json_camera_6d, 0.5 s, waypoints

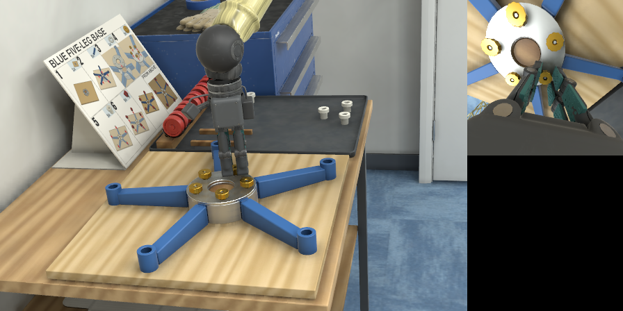R 2 15 1325, 11 90 41, 0 -42 91, 22. Base. Camera 657, -10 -90 -42
{"arm": {"position": [0.002, 0.015, 1.325], "rotation": [-0.994, 0.104, 0.046, -0.002, -0.415, 0.910], "gripper": 0.022}, "base": [0.000, 0.000, 0.000]}

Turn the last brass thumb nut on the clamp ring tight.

{"arm": {"position": [0.001, 0.015, 1.325], "rotation": [-0.476, -0.317, 0.820, 0.872, -0.289, 0.395], "gripper": 0.000}, "base": [0.000, 0.000, 0.000]}
